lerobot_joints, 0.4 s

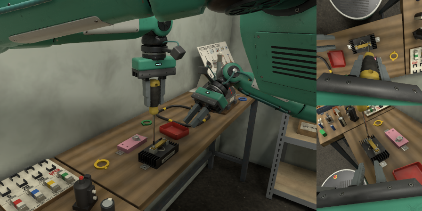R joints 8 20 -38 120 -125 73 -40, 391 32 102, 2 77 -63, 100 -3 -1, 24. L joints 75 47 -88 133 76 -91 -99, 400 166 198, 0 2 -100, 8 100 2, 31. Torso joints 686. Camera -116 492 414, 78 -51 -35, -55 -83 0
{"right_j1.pos": 7.9, "right_j2.pos": 20.1, "right_j3.pos": -37.6, "right_j4.pos": 120.1, "right_j5.pos": -124.6, "right_j6.pos": 73.3, "right_j7.pos": -39.9, "right_grip.pos": 22, "left_j1.pos": 74.7, "left_j2.pos": 47.0, "left_j3.pos": -88.0, "left_j4.pos": 132.6, "left_j5.pos": 75.8, "left_j6.pos": -91.2, "left_j7.pos": -99.2, "left_grip.pos": 28, "t1.pos": 685.8}

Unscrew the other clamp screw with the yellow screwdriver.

{"right_j1.pos": 7.8, "right_j2.pos": 20.1, "right_j3.pos": -37.6, "right_j4.pos": 120.0, "right_j5.pos": -124.6, "right_j6.pos": 73.2, "right_j7.pos": -40.0, "right_grip.pos": 22, "left_j1.pos": 76.8, "left_j2.pos": 47.3, "left_j3.pos": -91.5, "left_j4.pos": 132.4, "left_j5.pos": 75.3, "left_j6.pos": -88.5, "left_j7.pos": -139.1, "left_grip.pos": 0, "t1.pos": 686.4}
